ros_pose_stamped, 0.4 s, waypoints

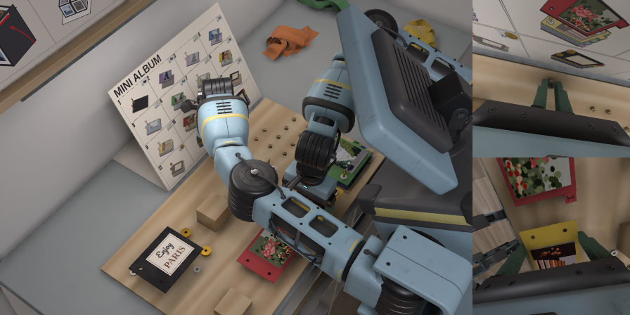R 367 60 48, 1 -1 -100, 100 0 1, 99. L 648 32 32, 1 2 -100, -1 -100 -2, 15. Base. Camera 15 846 1224, 37 -53 -76, -82 -58 0
right_pose: {position: {x: 0.3670, y: 0.0598, z: 0.0477}, orientation: {x: 0.706, y: 0.709, z: 0.000, w: 0.005}}
right_gripper: {position: 0.0993}
left_pose: {position: {x: 0.6483, y: 0.0319, z: 0.0320}, orientation: {x: -1.000, y: 0.004, z: -0.006, w: 0.010}}
left_gripper: {position: 0.0149}
base: {forward: 0.0000, left: 0.0000, turn_left: 0.000}

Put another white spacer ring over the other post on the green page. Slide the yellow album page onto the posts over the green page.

right_pose: {position: {x: 0.3666, y: 0.0359, z: 0.1356}, orientation: {x: 0.706, y: 0.709, z: -0.001, w: 0.005}}
right_gripper: {position: 0.0950}
left_pose: {position: {x: 0.6348, y: 0.0263, z: 0.0932}, orientation: {x: -0.999, y: 0.041, z: -0.005, w: 0.011}}
left_gripper: {position: 0.0104}
base: {forward: -0.0002, left: 0.0000, turn_left: 0.000}
